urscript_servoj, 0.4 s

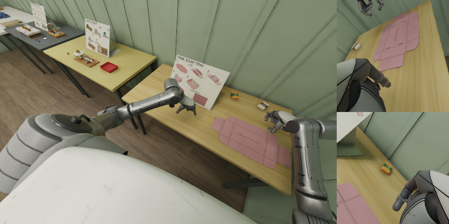R joints 20 31 -8 104 36 -73 2, 668 -328 952, 9 4 -99, 94 33 10, 23, tips 15 22 122, 17 75 123, 7 47 81, -10 43 71. L joints 25 35 -36 116 53 -74 -11, 553 121 915, -1 2 -100, -41 91 3, 73, tips 9 10 133, 16 -110 135, 7 -47 81, -11 -43 72. Torso joints 834. Base. Camera 121 33 1522, 52 27 -81, 46 -89 0
servoj([0.3415, 0.5380, -0.1344, 1.8196, 0.6210, -1.2765, 0.0433]) # right
rq_move(198) # right
set_thumb([0.015, 0.022, 0.122]) # right
set_index([0.017, 0.075, 0.123]) # right
set_middle([0.007, 0.047, 0.081]) # right
set_ring([-0.010, 0.043, 0.071]) # right
servoj([0.4424, 0.6145, -0.6240, 2.0173, 0.9274, -1.2927, -0.2006]) # left
rq_move(76) # left
set_thumb([0.009, 0.010, 0.133]) # left
set_index([0.016, -0.110, 0.135]) # left
set_middle([0.007, -0.047, 0.081]) # left
set_ring([-0.011, -0.043, 0.072]) # left
set_torso([0.834])
set_base([0.000, 0.000, 0.0000])

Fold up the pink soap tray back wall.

servoj([0.3988, 0.6238, -0.0956, 1.4981, 0.8751, -1.0714, -0.2855]) # right
rq_move(210) # right
set_thumb([0.015, 0.026, 0.122]) # right
set_index([0.017, 0.075, 0.124]) # right
set_middle([0.007, 0.047, 0.080]) # right
set_ring([-0.011, 0.044, 0.072]) # right
servoj([0.5267, 0.5138, -0.7721, 1.8263, 1.0271, -1.2261, -0.4894]) # left
rq_move(77) # left
set_index([0.016, -0.112, 0.135]) # left
set_middle([0.006, -0.047, 0.081]) # left
set_base([0.000, 0.000, -0.0003])
